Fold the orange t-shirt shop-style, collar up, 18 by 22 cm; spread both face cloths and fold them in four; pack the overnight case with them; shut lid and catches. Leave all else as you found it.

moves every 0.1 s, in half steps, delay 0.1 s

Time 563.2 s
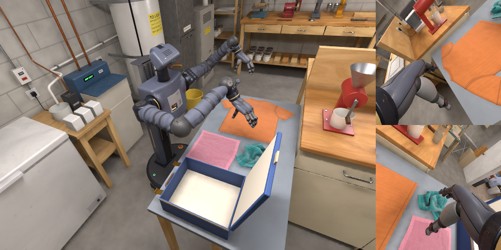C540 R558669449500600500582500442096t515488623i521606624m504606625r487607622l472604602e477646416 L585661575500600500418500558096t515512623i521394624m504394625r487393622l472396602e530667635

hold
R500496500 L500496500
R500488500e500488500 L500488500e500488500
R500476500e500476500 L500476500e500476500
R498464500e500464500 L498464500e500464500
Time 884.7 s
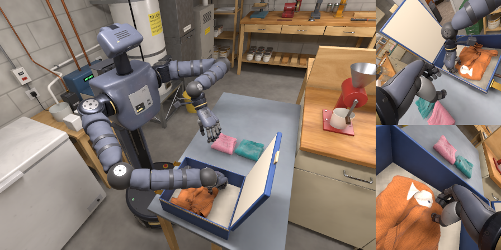C540 R509710375495599491552511584029t515526624i521569625m504569625r487567621l472569609e426641350 L505658410500600499450501586040t515481624i521426626m504426625r488426622l473423609e535614502

Ri500498500m500498500
R498506500t500507499i500498500m500498500r500498500l500498500
R498506498500500502500i500497500m500498500r500498500
Rl500498500
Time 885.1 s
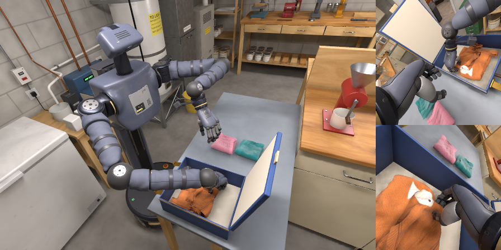C540 R509710374495599491552511584021t515530623i521566624m504567624r487565621l472567609e426641350 L505658410500600499450501586040t515481624i521426626m504426625r488426622l473423609e535614502

Rt501506499i500497500m500497500r500498500l500498500
R498506500498498500500t501507499m500497500r500498500l500498500
R498506498i500498500
R498506498i500497500m500497500r500498500l501498500
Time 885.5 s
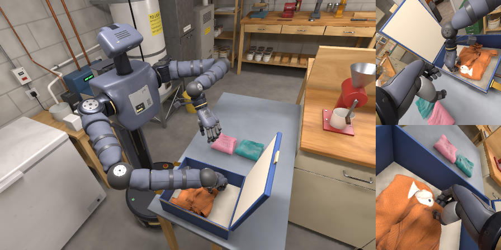C540 R509710374494599490552512584017t515532623i521563624m504564624r487563621l472565609e426641350 L505658410500600499450501586040t515481624i521426626m504426625r488426622l473423609e535614502

R498506498500500502500t500507498m500497500r500498500l501497500
Ri500497500r500498500
R498506498t500507498i500497499m500497499r500498500l500498500
R498506498498500500500r500498500
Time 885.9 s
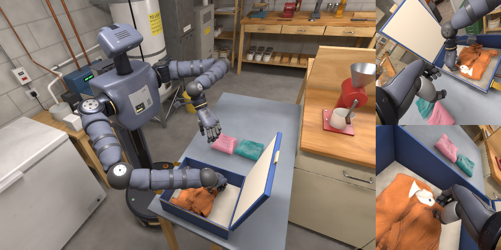C540 R509710373493599489552513584012t516535623i521561625m504562625r488560621l473562609e426640350 L505658410500600499450501586040t515481624i521426626m504426625r488426622l473423609e535614502

R498506498l500499500
R498506498498500502500m500498500
hold
R498506498
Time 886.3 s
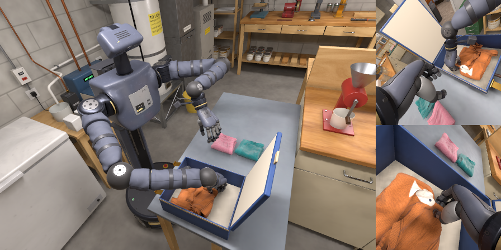C540 R508710373493599487552515584010t515536623i521560624m504561625r487559622l473560609e426640350 L505658410500600499449501586040t515481624i521426626m504426625r488426622l473423609e535614502

Rt501506499r500499500
Rl500499500
Ri500497500
Rt500506498m500497499r500499500
Rl500499500
Rt500507498i500496499r500499500
Rm500497499r500499500
hold
Rr500499500
Rl500499500
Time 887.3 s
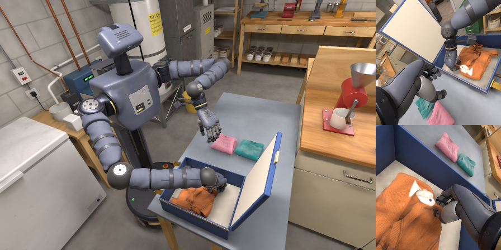C540 R508710373493599487552515584008t516537623i521560625m504560625r487556622l473558609e426640350 L505658410500600499450501586040t515481624i521426626m504426625r488426622l473423609e535614502

Rm500497499
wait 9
R498500498
R498492498
R498486496r500499500
R497480494502502498500i500497499
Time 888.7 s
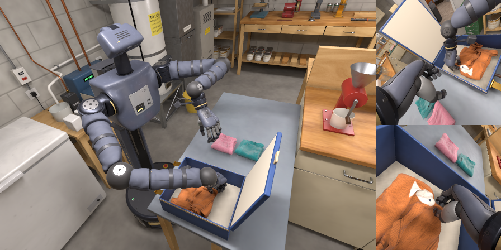C540 R508709373492599487552515584006t516539623i521559624m504560624r487556622l473558609e426640350 L506658410500600499450500586040t515481624i521426626m504426625r488426622l473423609e535614502

R499478494504502498500
R499476494504502498500e493486493
R499476494504502498500e491482491
R499476494504502498500e493488493
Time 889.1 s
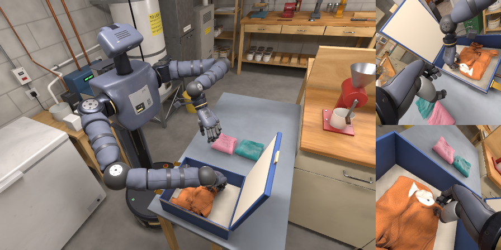C540 R508704372494599490553512584005t516539622i521559624m504559624r487556622l473558609e424638348 L505657410500600499450501586040t515481624i521426626m504426625r488426622l473423609e535614502

R497476494504502498500
R497476494504502498500
R497476492504502498500
R499476490504502498500
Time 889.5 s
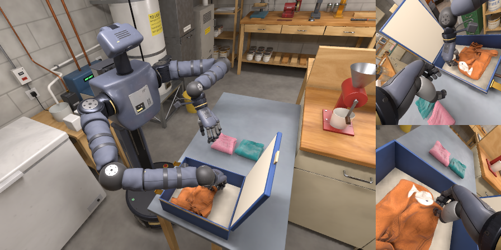C540 R507699370495600493555509583005t516539622i521559624m504559624r487556622l473558609e422636346 L505658410500600499450500586040t515481624i521426626m504426625r488426622l473423609e535614502

R497476488504506498500
R496476486506508497500
R494476485506508497500
R494476483504510498500
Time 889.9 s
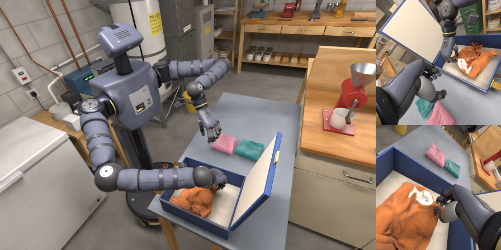C540 R507694368497600496558505581005t516539622i521559624m504559624r487556622l473558609e419634345 L506658410500600499450500586040t515481624i521426626m504426625r488426622l473423609e535614502

R494476483504510498500
R494476483506510497500
R494478485506508497500
R494478483504508498500t500505499m500498500
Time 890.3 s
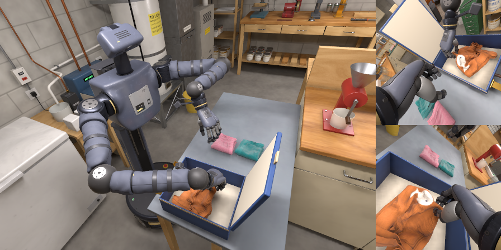C540 R506689364499600500564501577005t516539622i521559624m504559624r487556622l473558609e415633343 L506658410500600499450500586040t515481624i521426626m504426625r488426622l473423609e535614502

R494476483504510498500
R494476483506510497500
R494478483506510497500t500506498i500496499m500497499r500499500l500499500
R494480483504508498500e481486492
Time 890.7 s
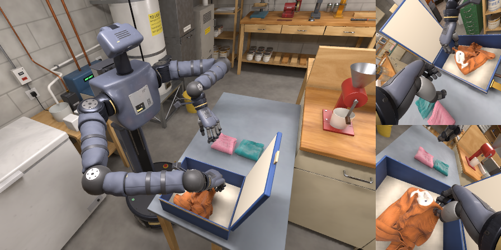C540 R504683360501600504570496571004t515540623i521559624m504559625r487555622l472557609e411632341 L505658410500600499450501586040t515481624i521426626m504426625r488426622l473423609e535614502

R494482483502510498500
R496486482500510500500r500499500l500499500
R494490483500508500500m501497499
R496490480500508500500
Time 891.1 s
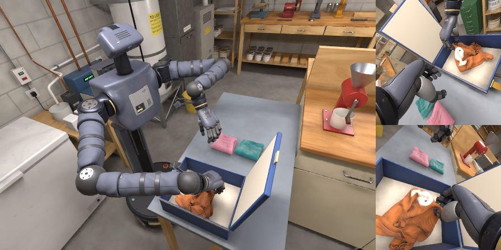C540 R504680357502600504574495567004t515540623i521559625m504558625r487554622l472556609e408629339 L505658410500600499449501586040t515481624i521426626m504426625r488426622l473423609e535614502

R496490480500510500500
R496490480500510500500
R494490483500510502500
R496490482500510502500
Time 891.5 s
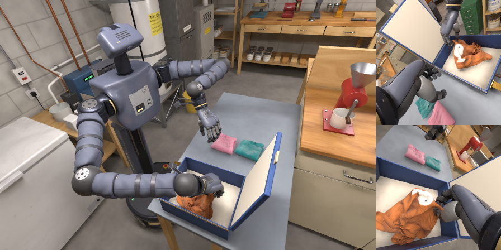C540 R502678352503600504578495562004t515540623i521559625m504558625r487554622l472556609e406628339 L506658410500600499450501586040t515481624i521426626m504426625r488426622l473423609e535614502

R496490482500508500500
R496490482500508500500t501506498
hold
R498498496i499495499
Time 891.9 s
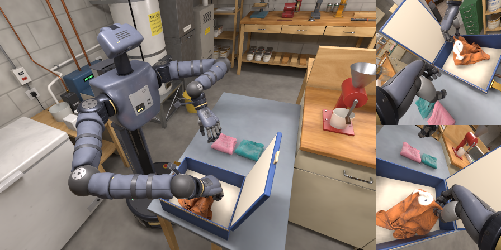C540 R502676349502600504582496557004t515539623i521559625m504558625r487554622l472556609e404627338 L505658410500600499450500586040t515481624i521426626m504426625r488426622l473423609e535614502

hold
hold
Rt501507498m500497499r500499500l500499500
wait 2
R502508498500506500500m500496499 L501504494
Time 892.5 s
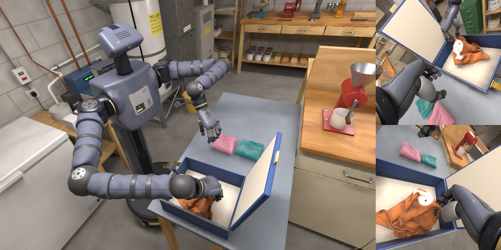C540 R501676349502600504582496557004t515539623i520558625m504558625r487553622l472555609e404627338 L505658410500600499450500586040t515481624i521426626m504426625r488426622l473423609e535614502

R504514496500512500500 L505506487500498500500
R503518494500514500500 L504508483
R503518492500512500500i500495499 L504508483500496500500
R501520494502512500500t501508498r500499500 L504510483
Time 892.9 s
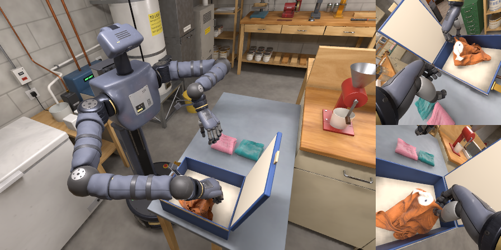C540 R502679348502600504586496551004t515539623i520558625m504557625r487553622l472555609e403628338 L506659408500600500449500586040t515481624i521426626m504426625r488426622l473423609e535615500

R503518494500514500500l500499500 L504510483498498500500
R503518494500514500500t501509497i500494498m500496499 L504508483498498502500
R503518494500512500500r500499500 L504506485498496502500
R501518494500512502500l500499500 L504508485
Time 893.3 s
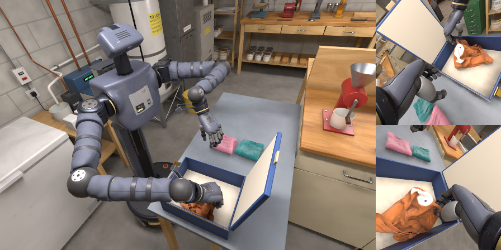C540 R503683346503600505591496542004t515539624i521558625m504557625r487552622l472554609e402629338 L507661404499600499447500585040t515481624i521426626m504426625r488426622l473423609e534616497

R502518496500514502500 L504508483498498500500
R504520498500512500500e500498500 L504508483498498500500
R504520498500510500500 L504508483
R504518498500510500500 L504508483498498500500
